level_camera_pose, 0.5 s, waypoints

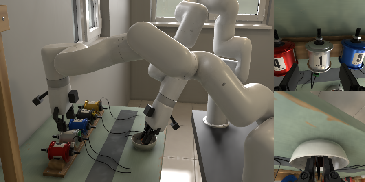R 39 575 1035, -45 88 -15, 32 0 -95, 13. L -255 485 987, 7 99 10, 15 -10 98, 75. Camera 611, 0 35 94, 100 0 0
R510644509455588485532500405013 L436621497507599510515490598075

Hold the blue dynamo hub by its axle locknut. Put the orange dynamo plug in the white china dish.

R509635508455588485532500405052 L436621497507599510515489598074
